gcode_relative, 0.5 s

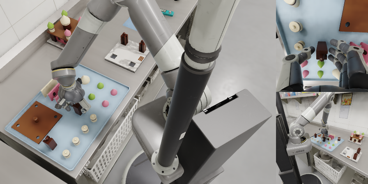R 410 324 58, 0 0 -100, 85 52 0, 46, tips 0 -36 176, 30 33 178, 0 33 178, -30 34 178. Base. Camera -227 360 1031, 49 -28 -83, -49 -87 1

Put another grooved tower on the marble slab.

G91 G1 X0.6 Y-0.5 Z-0.5 A0.0 B0.0 C0.0 S27.4
M100 (thumb) 0.0 11.8 -1.9
M100 (index) 0.0 -10.1 -0.8
M100 (middle) 0.0 -9.9 -0.7
M100 (ring) 0.0 -10.1 -0.8
